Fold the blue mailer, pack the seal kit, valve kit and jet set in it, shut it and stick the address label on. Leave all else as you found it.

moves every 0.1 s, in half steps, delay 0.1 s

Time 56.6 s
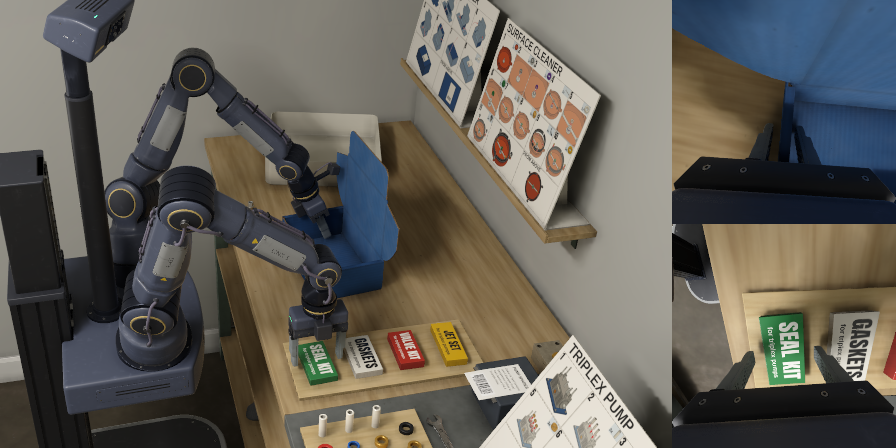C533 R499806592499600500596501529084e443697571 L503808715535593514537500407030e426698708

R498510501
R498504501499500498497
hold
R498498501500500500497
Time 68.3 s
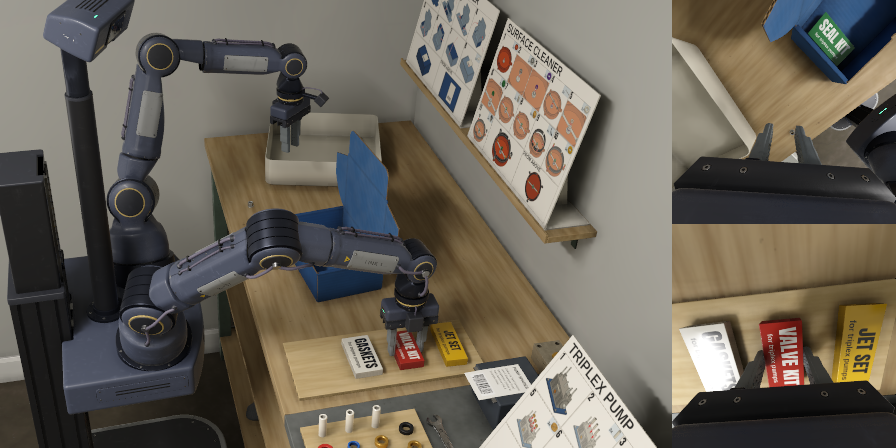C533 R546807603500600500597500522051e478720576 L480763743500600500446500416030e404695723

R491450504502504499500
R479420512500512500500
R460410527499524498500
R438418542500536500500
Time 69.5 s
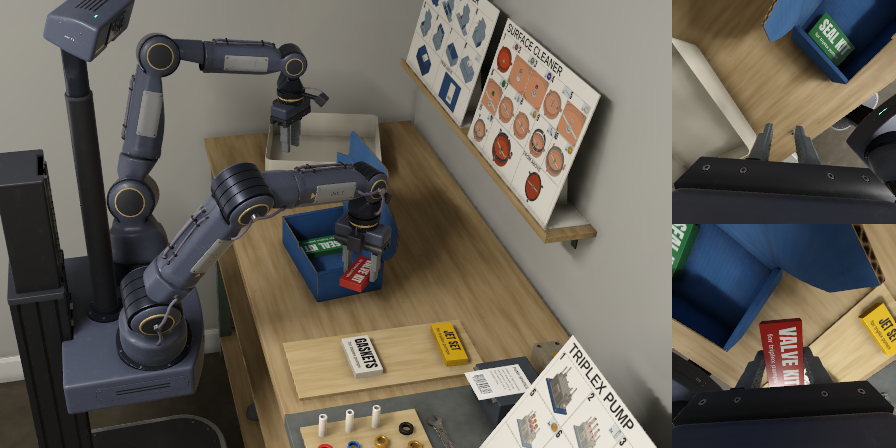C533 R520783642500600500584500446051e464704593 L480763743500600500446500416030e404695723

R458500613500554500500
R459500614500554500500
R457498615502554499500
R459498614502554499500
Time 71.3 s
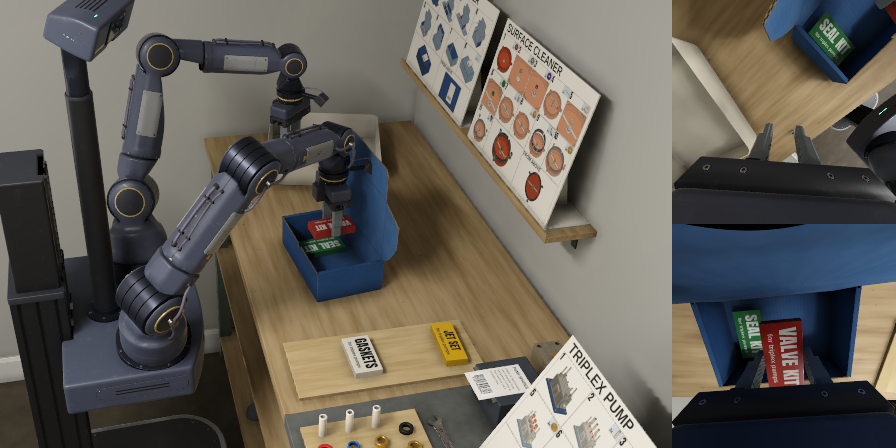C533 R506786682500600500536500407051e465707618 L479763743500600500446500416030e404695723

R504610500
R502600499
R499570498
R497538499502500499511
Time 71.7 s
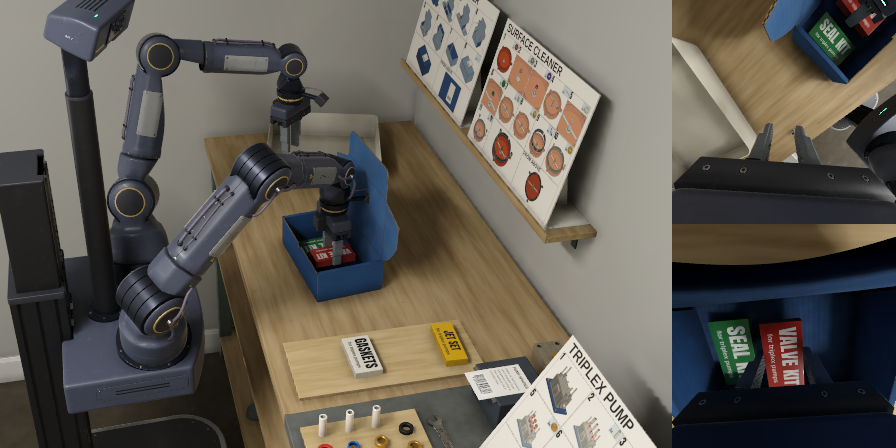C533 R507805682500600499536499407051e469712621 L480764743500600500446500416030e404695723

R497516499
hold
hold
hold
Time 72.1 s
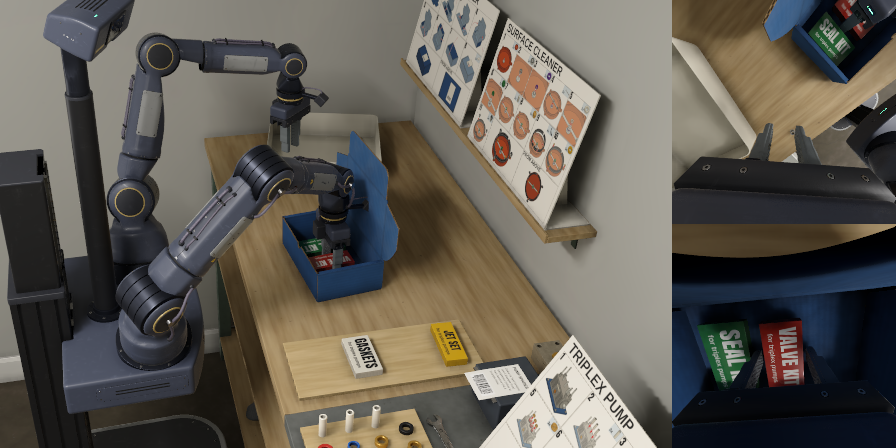C533 R507809682500600500536500407062e471714623 L479763743500600500446500416030e404695723

hold
R499490498
R499446498
R500400496500498500500
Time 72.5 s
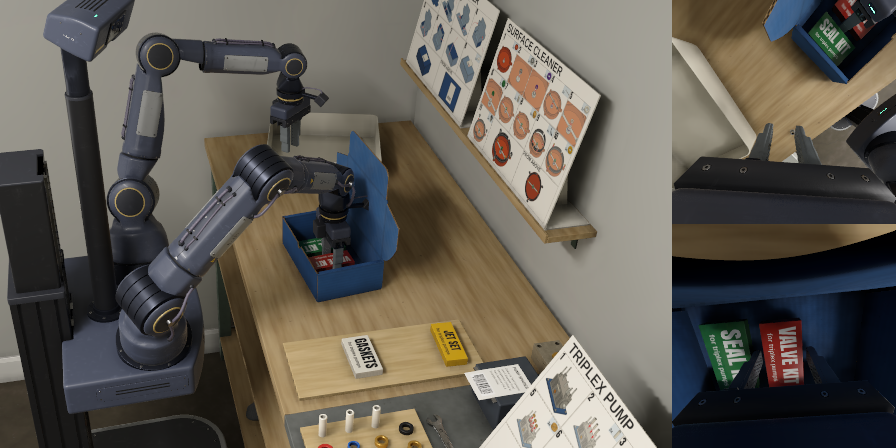C533 R507804682500600500536500407062e470712621 L480764743500600499446500416030e404695723

R501386488500496500500
R505396475500490500510
R515430445500480500500
R527460415500468500500
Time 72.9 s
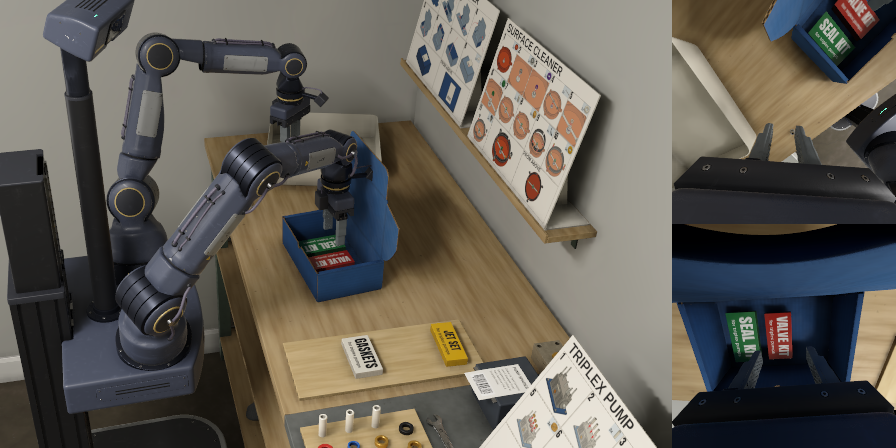C533 R509784677500600500543500410062e465706614 L479764743500600499446499416030e404695723

R534484394498460501500e505492424
R538496383500454500500
R538502378500454500500
R538500378500454500500
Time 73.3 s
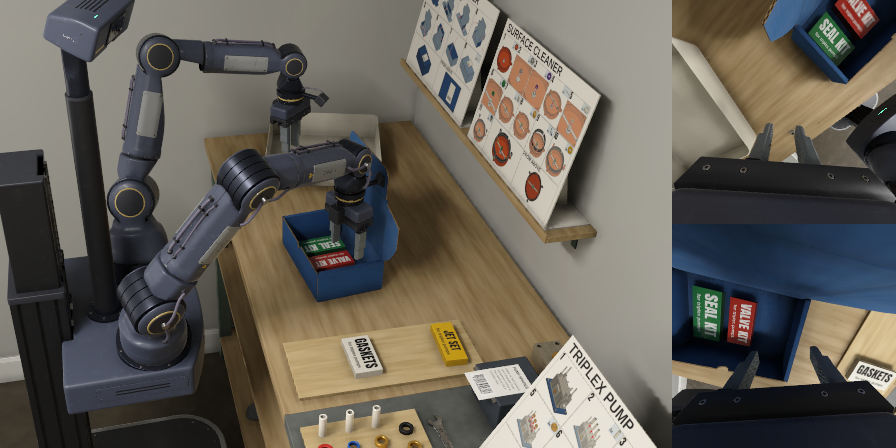C533 R517782652500600500569500428072e465704597 L480763743500600499446499416030e404695723

R538500383498452501500
R540500379498452501500
R539502382500454500500
R544504386500452500500
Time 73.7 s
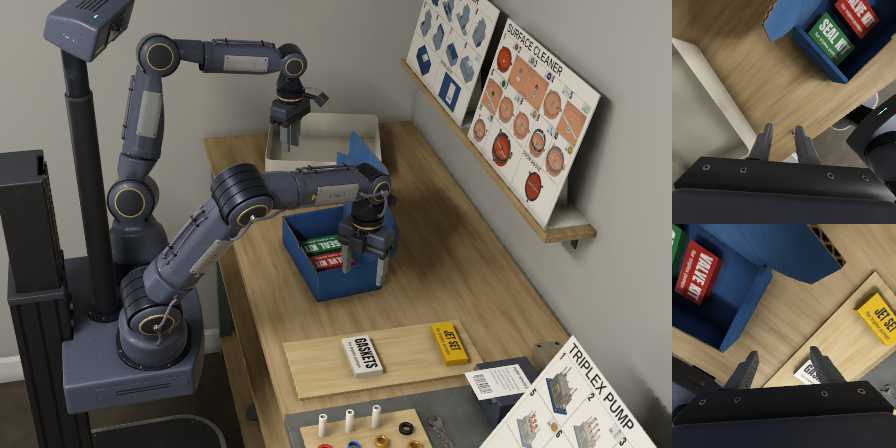C533 R526782627500600500590500456072e463704584 L480763743500600499446500416030e404695723

R559508408499452498500
R579514429499452498500
R599522453500452500500
R610528470500454500500
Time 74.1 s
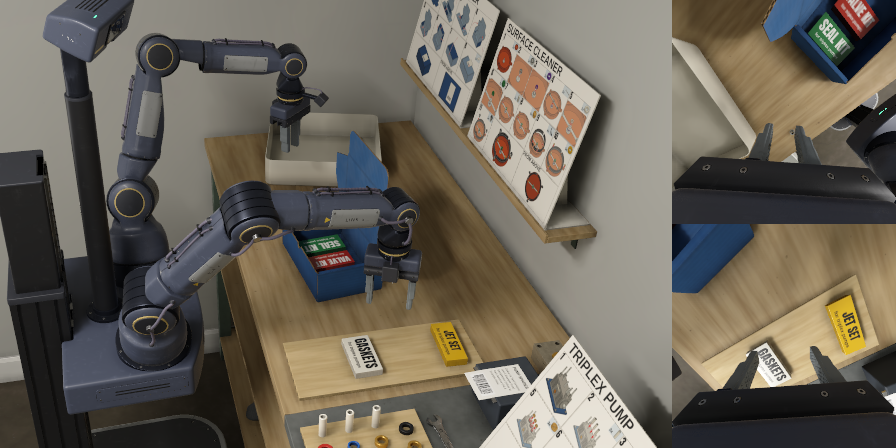C533 R542785611500600500599500489072e472712580 L479763743500600500446500416030e404695723

R614530477499454498500
R608528480499456498500
R572518487499472498500
R527506496499488498500
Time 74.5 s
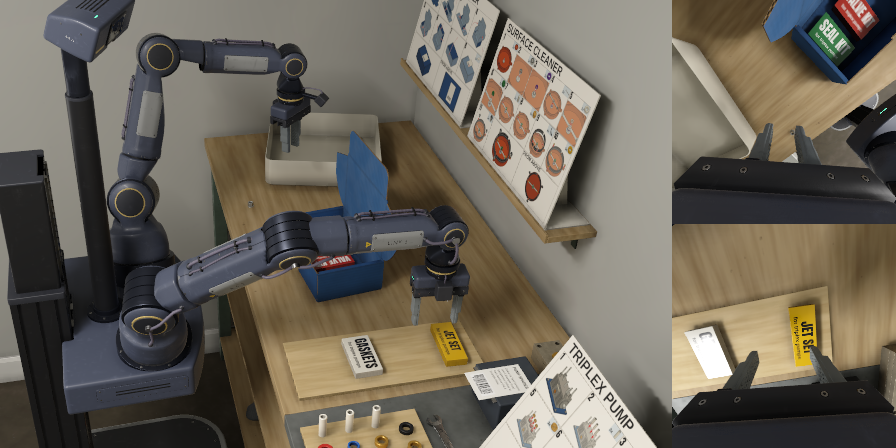C533 R563791606499600500598501518072e488730586 L480764743500600500446500416030e404695723

hold
hold
hold
hold
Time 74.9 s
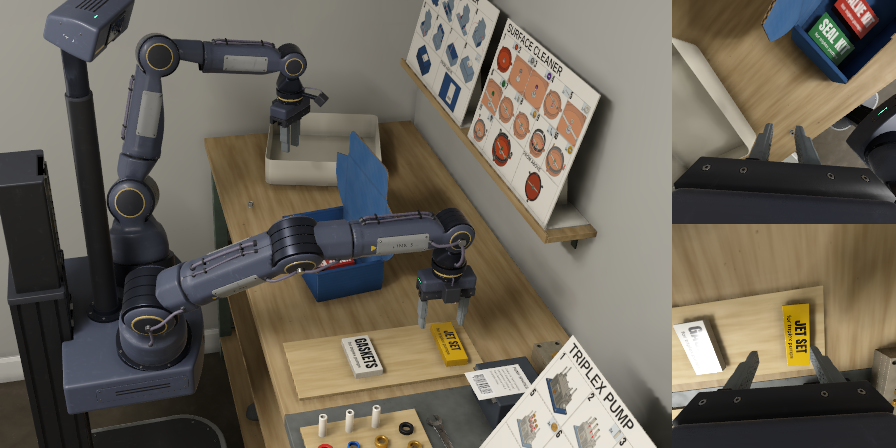C533 R564791606500600500598500519072e488730587 L479763743500600500446500416030e404695723

hold
R497500504
hold
hold
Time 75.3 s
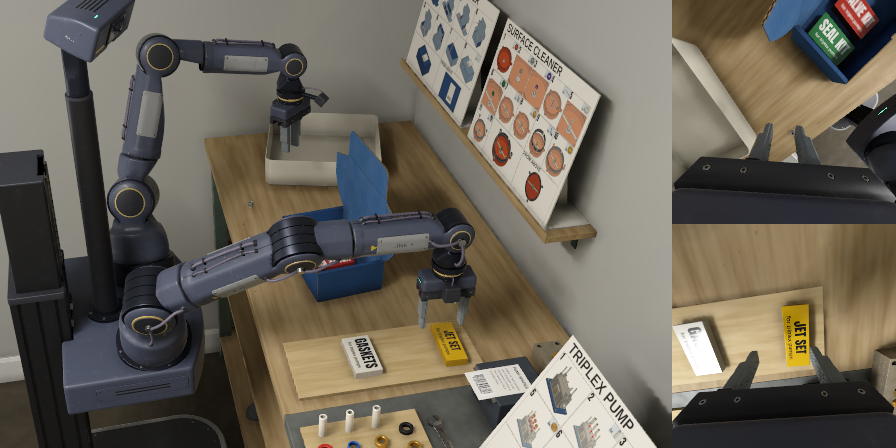C533 R564791607500600500598500519072e488730587 L480763743500600500446500416030e404695723

hold
R520532508
R538564517
R530572514
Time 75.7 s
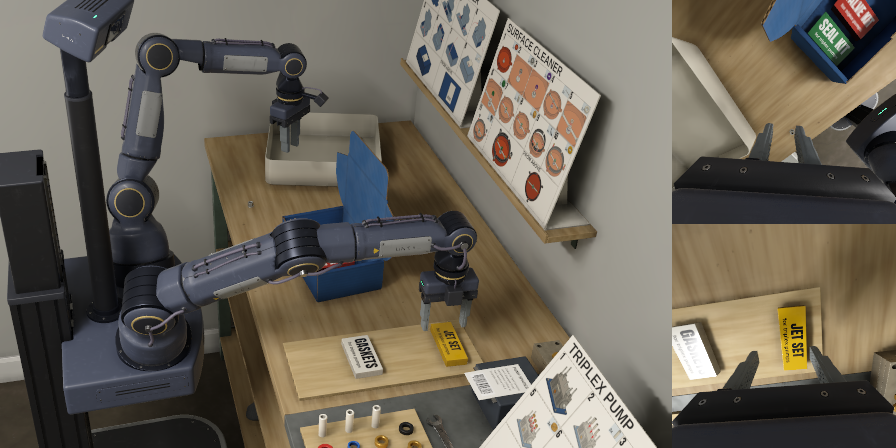C533 R568798609500600500598500519072e492736590 L479763743500600500446500416030e404695723

R509552504500500500497
R498534496
R497522499
R498512501
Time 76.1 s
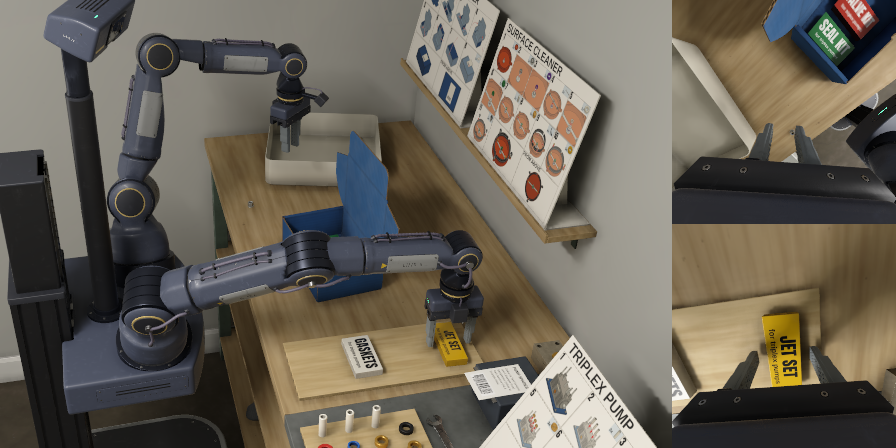C533 R569807609499600500598501519069e494741591 L479763743500600500446500416030e404695723

R497504499499500498497
hold
R497496499500500500497
hold
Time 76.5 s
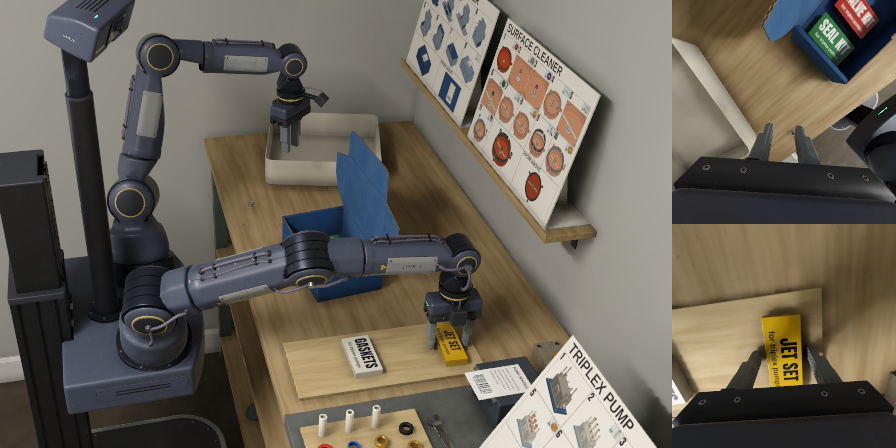C533 R569808609500600500598500519063e494740590 L479763743500600500446500416030e404695723

R498498501502500499497
hold
R497498499500500500497
hold
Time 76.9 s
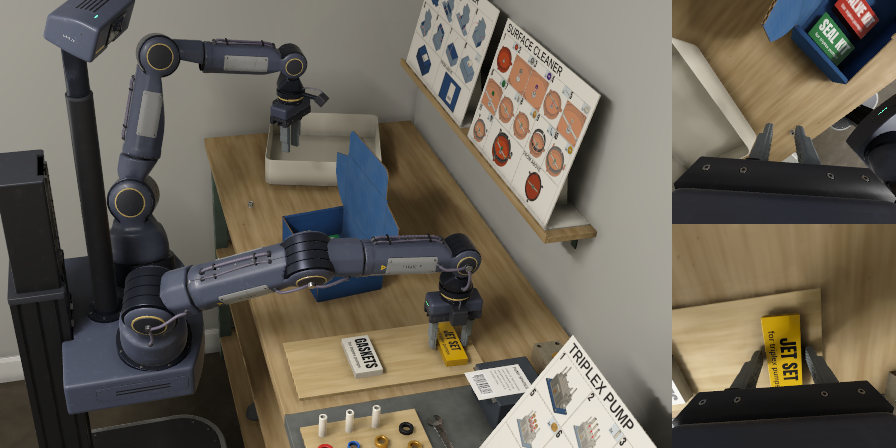C533 R569808609500600500598500519057e494740590 L480763743500600500446500416030e404695723

R497498499500500500497
hold
R497498499500500500497
hold
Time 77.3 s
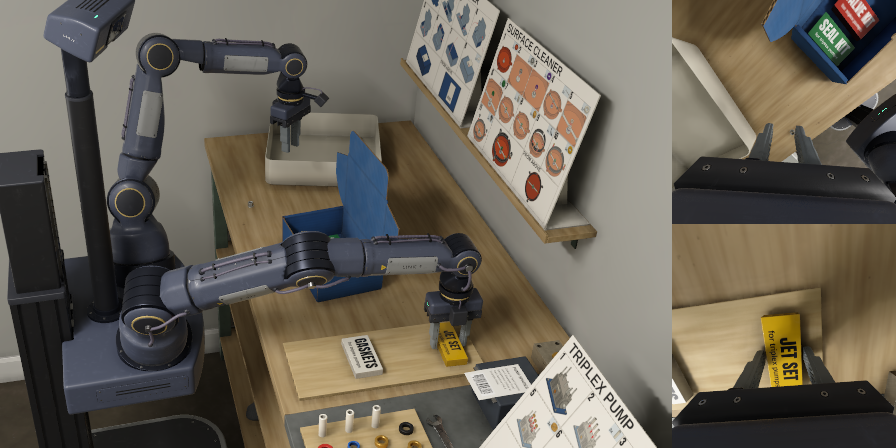C533 R569807609500600500598500519051e494740590 L480763743500600500446500416030e404695723

R498500501500500500497
hold
R497498499500500500497
hold
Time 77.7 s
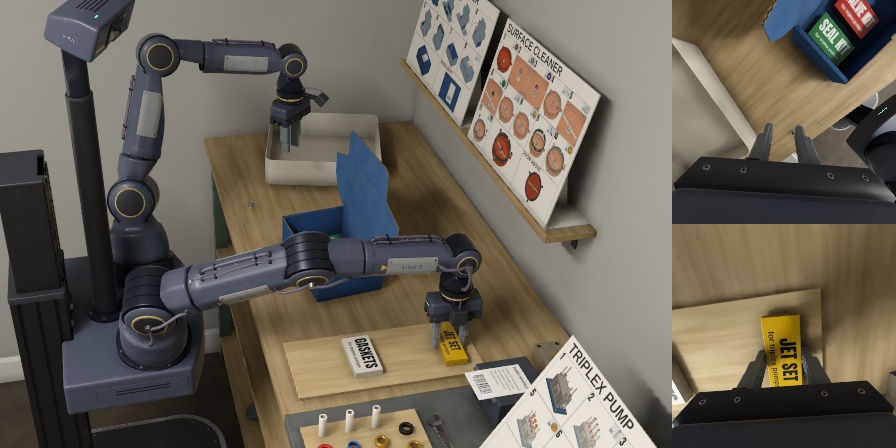C533 R569808609500600500598500519046e494741590 L480763743500600500446500416030e404695723

R497498499500500500497
hold
R497496499
R497482499
R493464499499502498500
R462436496499508498500
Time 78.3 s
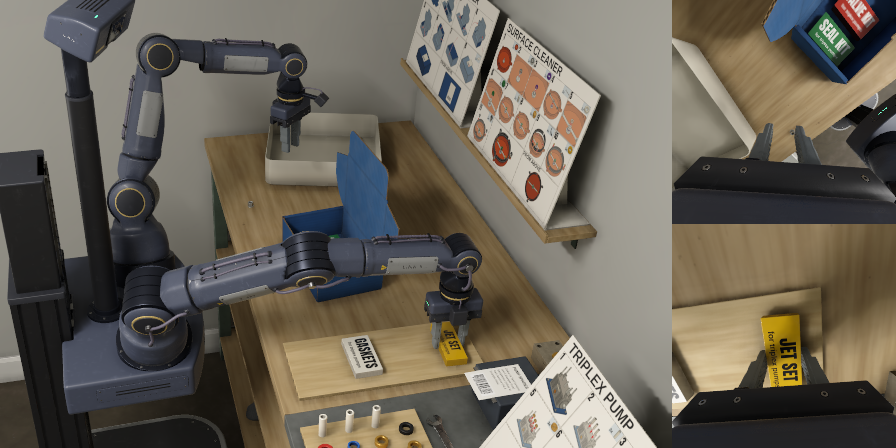C533 R569806609500600500598500519045e493739590 L480763743500600500446500416030e404695723

R428416495500516500500
R398420502500532500500
R380438515500548500500
R375452527501558502500e411412470
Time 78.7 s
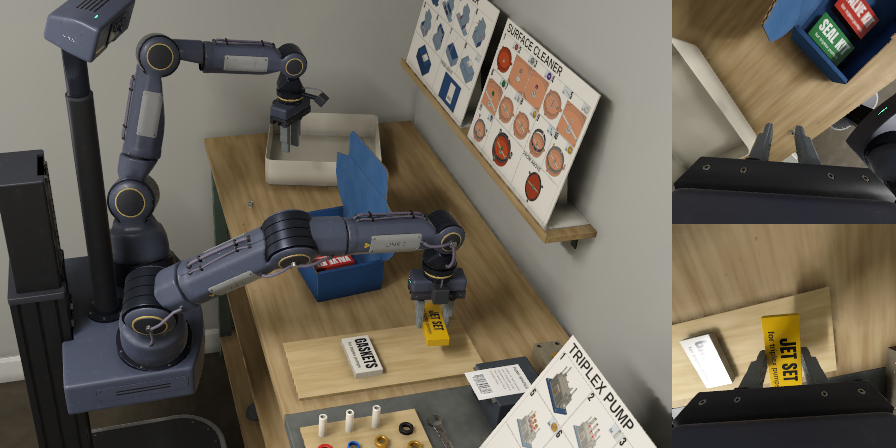C533 R553791609500600500600500502045e477717583 L479763743500600500446500416030e404695723

R377460537501560502500
R395472559501560502500
R416480587501562502500
R438490609500560500500
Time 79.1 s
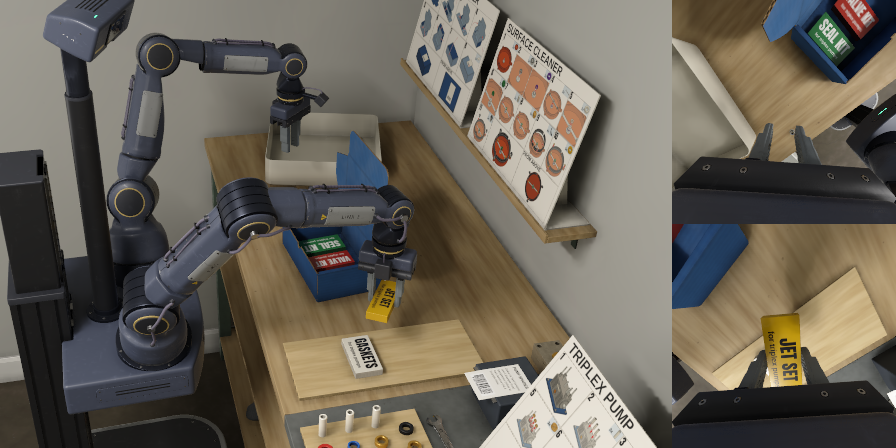C533 R530783620500600500591500458045e463704583 L479763743500600500446500416030e404695723

R449498622500560500500
R450500632501562502500
R455498630501560502500
R454498632500562500500
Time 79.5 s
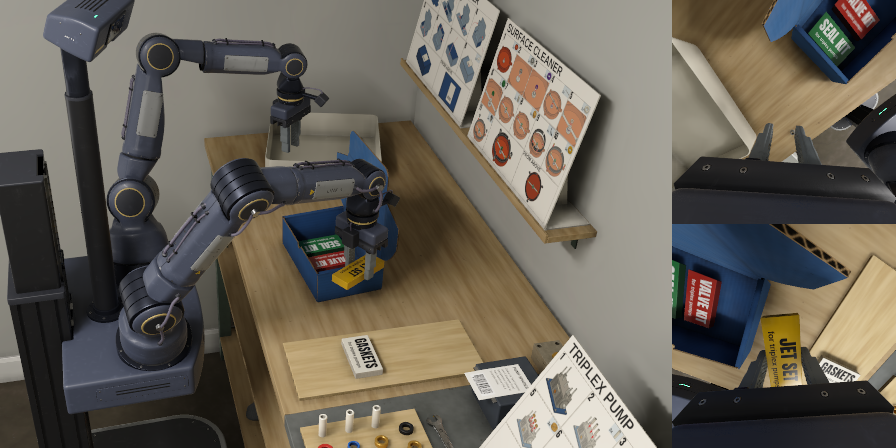C533 R519783646500600500564500423045e464704596 L480763743500600500446500416030e404695723

R456500622500558500500
R471500572500536500500
R488498526
hold
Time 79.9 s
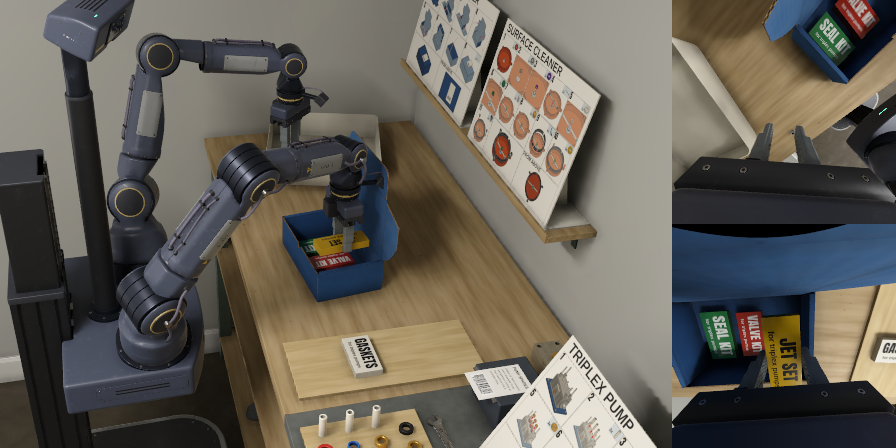C533 R512783667500600499536499407045e465705608 L479764743500600500446500416030e404695723

R500498496
hold
hold
R500498496
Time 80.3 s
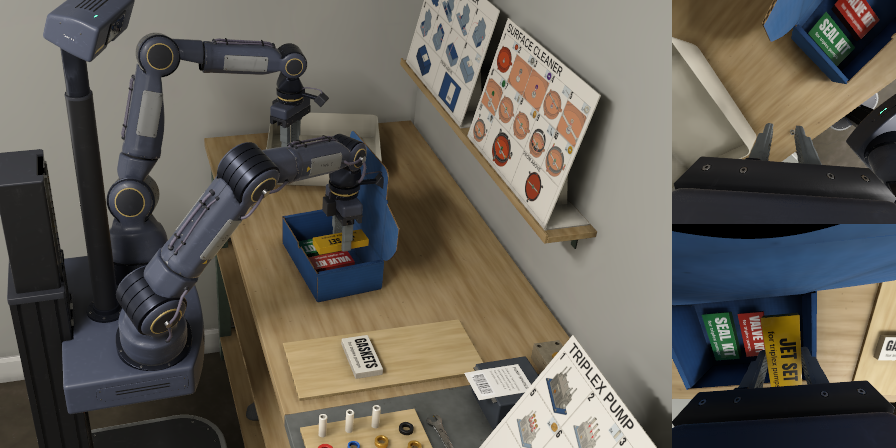C533 R512783666500600499536500407045e465705607 L479763743500600500446500416030e404695723

R499498494
hold
hold
hold
R503542501
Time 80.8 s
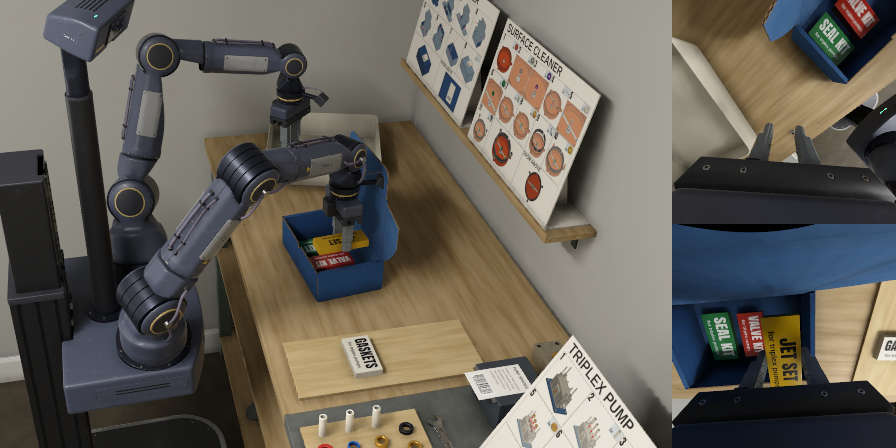C533 R512783666500600500536500407045e464704607 L479763743500600500446500416030e404695723

R505586502
R504606500
R500600500
R497572499
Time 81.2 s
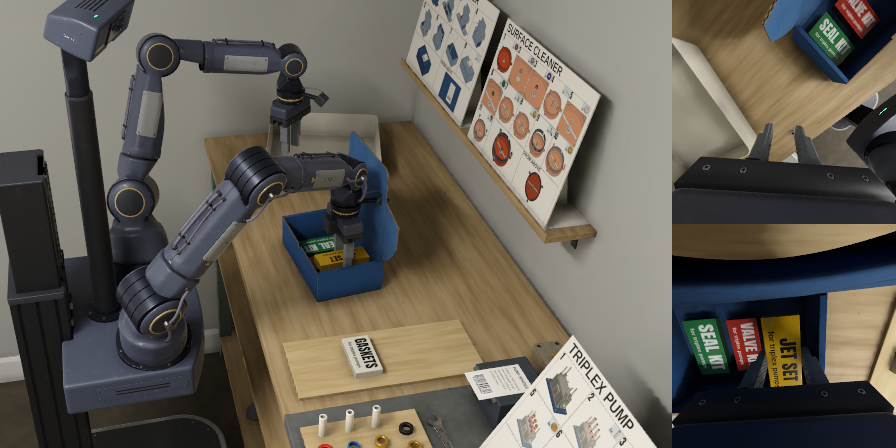C533 R513800666500600499536500407045e470710611 L480764743500600500446500416030e404695723

R496542497502500499511
R496516497
hold
hold
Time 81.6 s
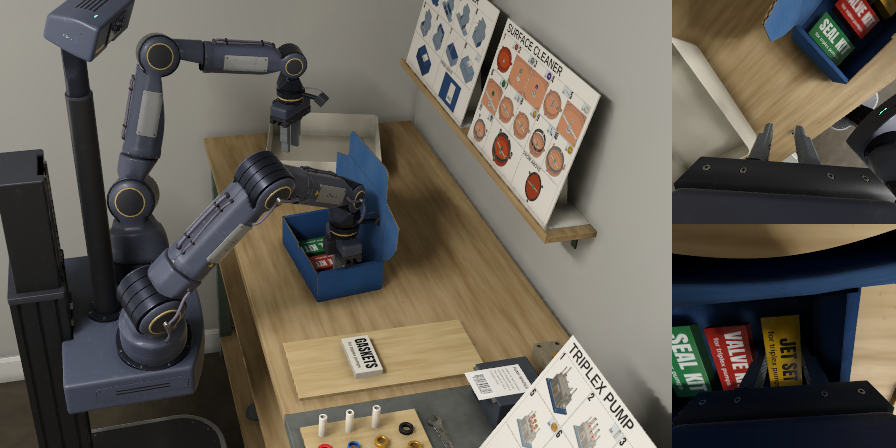C533 R513809666500600500536500407045e472711612 L479763743500600500446500416030e404695723

R500496500
hold
R499490498
R499444498
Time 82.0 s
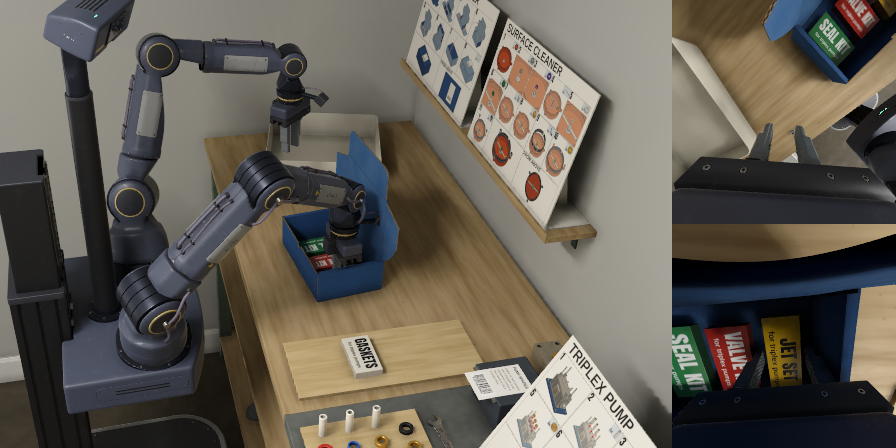C533 R513808666500600500536500407056e472711612 L479763743500600500446500416030e404695723

R499392498500500500497
R499370494500494500500
R503386483499484498500 L503498496502504499516
R511406468501466497500 L535492489502524495500
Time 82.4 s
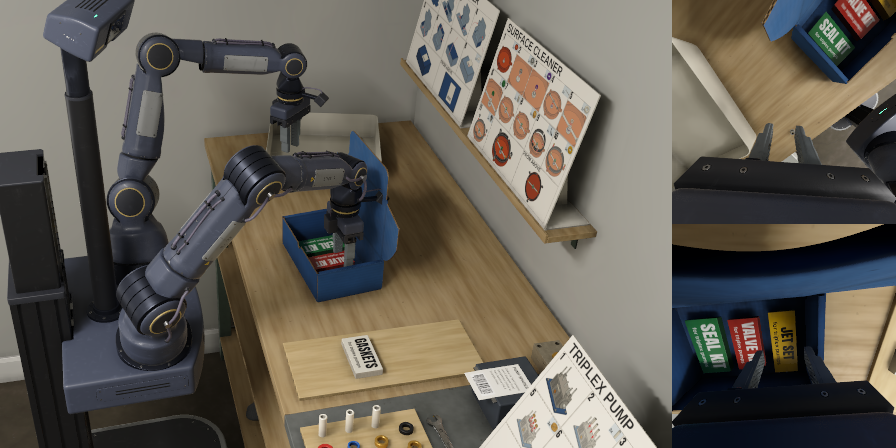C533 R514787665500600500539500408056e465705606 L479763743500600500446500416030e404695723

R514430453500450496497 L566484480502546490500
R520442441500438496500 L584482476501556488500
R520450437500432496497 L584482476501558488500
R520454437501430493500 L584480476501556488500e562520494
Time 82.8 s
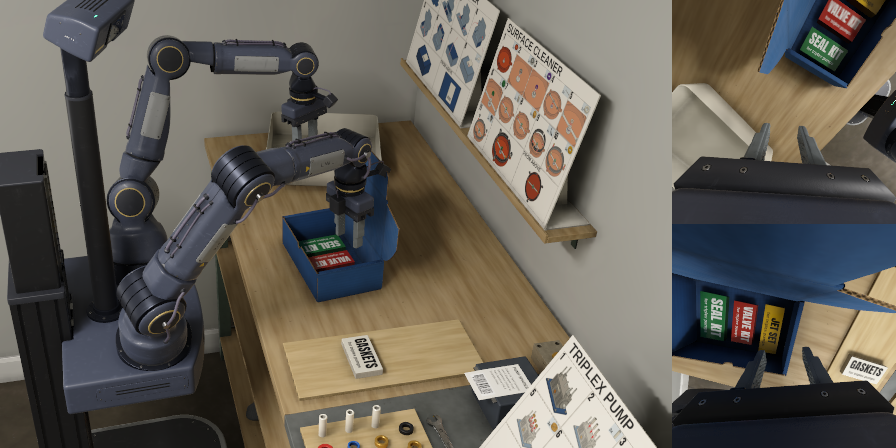C533 R517773656503600501571499429048e462702597 L494761739506600499422504438046e415698723

R522454440501430493500 L579482479501552488500
R530458452501430493500 L548488485503534492500
R543462465501430493500
R556470483499430494500e538526496
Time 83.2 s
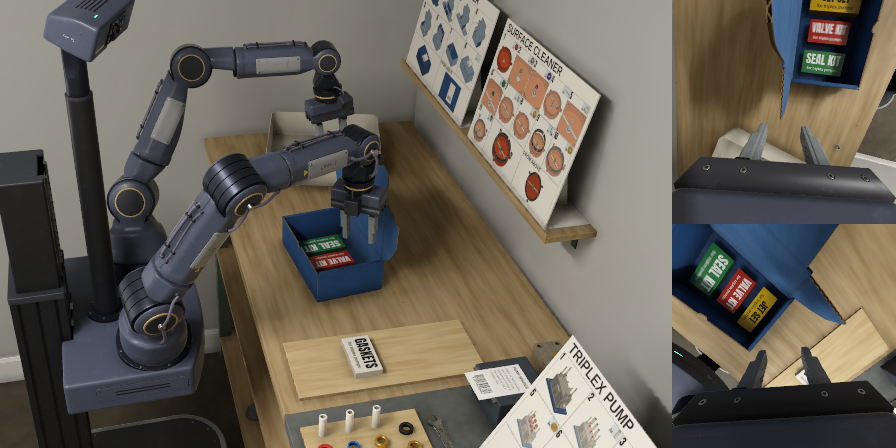C533 R522765645506600505594495467048e460701590 L507758736511599497407510464046e423701723

R569476499499428494497
R576482509502430495500 L500500500
R570482510502436495500
R543488505500458496500
